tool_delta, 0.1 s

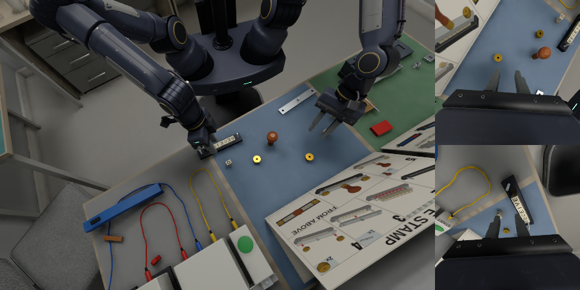R -87 620 262, 27 95 -17, 1 17 98, 32. L 236 607 288, -35 88 -31, -81 -11 58, 32. Camera 705, -11 92 38, 99 12 0

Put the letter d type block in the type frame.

R485490498520499524500 L500500500500500500500
